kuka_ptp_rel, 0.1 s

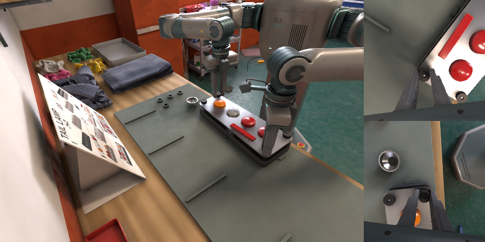R joints 92 31 -82 112 94 -98 -159, 543 -111 77, 0 0 -100, -86 50 0, 24. L joints 96 25 -90 72 -86 94 162, 730 173 77, 0 0 -100, -91 -42 0, 24. Torso joints 579. Base. Camera 1211 284 546, -58 -53 -62, -64 77 -7

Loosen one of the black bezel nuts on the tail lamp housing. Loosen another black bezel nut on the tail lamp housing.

R: PTP_REL {A1 0.02, A2 -0.08, A3 -0.05, A4 -0.37, A5 0.36, A6 -0.05, A7 3.67}
R: GRIP(37.8)
L: PTP_REL {A1 -0.14, A2 0.20, A3 0.26, A4 0.10, A5 0.06, A6 -0.14, A7 -4.27}
L: GRIP(38.0)
